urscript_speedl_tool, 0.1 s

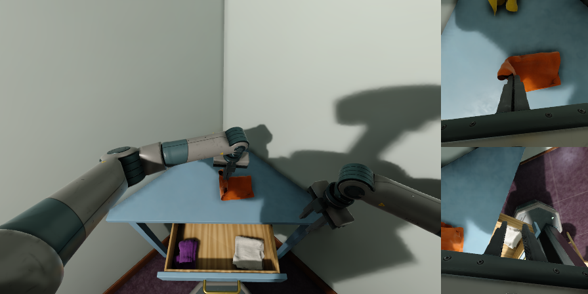R 298 663 234, -13 99 -4, 24 0 -97, 35. L 23 701 445, -10 99 10, 100 10 1, 2. Base. Head 0 49. Camera 1596, 0 75 66, 100 0 0

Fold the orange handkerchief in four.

speedl(in_tool([0.000, 0.000, 0.000, 0.00, 0.00, 0.00]), a=5) # right
rq_move(186) # right
speedl(in_tool([-0.001, 0.074, 0.001, 0.13, 0.04, -0.02]), a=5) # left
rq_move(254) # left
set_base([0.000, 0.000, 0.00])
set_head([0.00, 0.00])
